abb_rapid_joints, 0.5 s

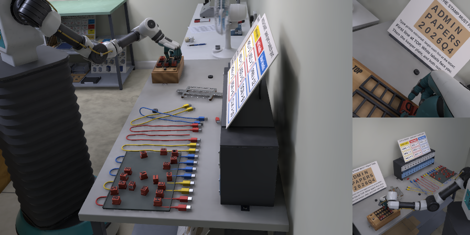R joints 41 -3 59 -35 -74 54, 636 -285 925, 4 -4 -100, 64 -77 6, 14, tips 15 26 124, 15 68 126, 6 43 68, -10 40 60, -22 40 55. Torso joints 403. Base. Camera -586 -1591 1570, 60 64 -48, 71 -70 -7
MoveAbsJ [40.8,-3.4,59.4,-34.6,-74.5,53.8], vmax, fine, tool0;
g_MoveTo 14.4;
Set_thumb [15.5,26.0,124.4];
Set_index [15.3,67.9,125.6];
Set_middle [6.5,42.8,68.2];
Set_ring [-10.0,40.1,60.5];
Set_little [-22.0,40.1,54.6];
Set_torso [402.5];
Set_base [0.0,0.0,0.0];

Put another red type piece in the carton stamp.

MoveAbsJ [37.1,1.4,75.1,-23.9,-80.4,38.2], vmax, fine, tool0;
g_MoveTo 13.5;
Set_thumb [14.8,26.6,124.5];
Set_index [15.4,67.4,125.1];
Set_middle [6.5,43.0,71.4];
Set_ring [-10.0,40.0,64.2];
Set_little [-20.9,38.9,58.7];
